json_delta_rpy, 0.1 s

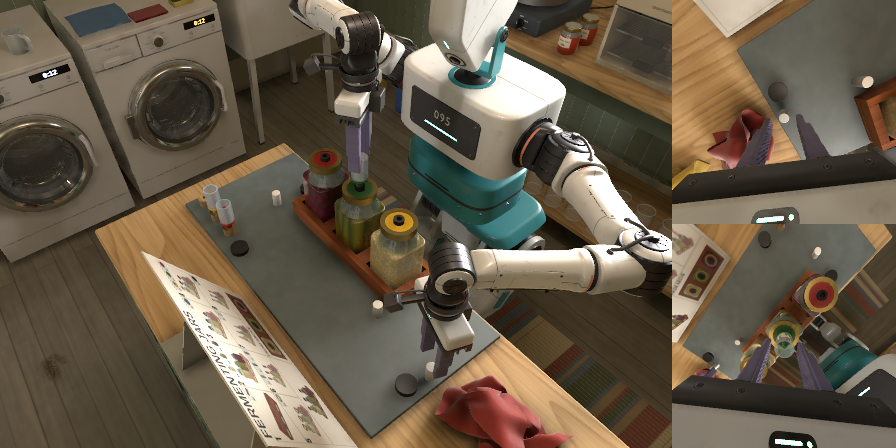R 376 -3 1158, 0 0 -100, -84 -54 0, 48. L 477 341 961, 0 0 -100, -34 -94 0, 45. Base. Camera 887 641 1824, -40 -57 -72, -80 60 -3

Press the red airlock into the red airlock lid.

{"right": {"position": {"x": 7.6, "y": -7.9, "z": 11.9}, "rotation": {"roll": 0.0, "pitch": 0.0, "yaw": 0.7}, "grip": 0.46}}
